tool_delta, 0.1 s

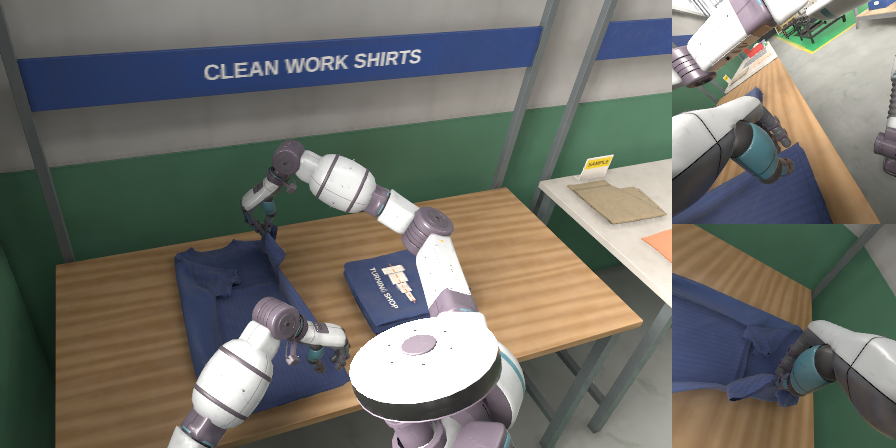R -136 1083 1325, 19 98 3, -98 20 -9, 0, tips 22 50 154, 30 66 155, 6 62 154. L 74 1178 903, 10 99 4, -91 11 -41, 21, tips 20 -37 153, 31 -79 156, 5 -77 155. Base. Camera 1262, 5 62 78, 100 -8 0

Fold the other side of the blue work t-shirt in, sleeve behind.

R501501500500500500501t503533485i499478490m501492495 L498476522492500500510t500505500i499495499m500495500 B500500500
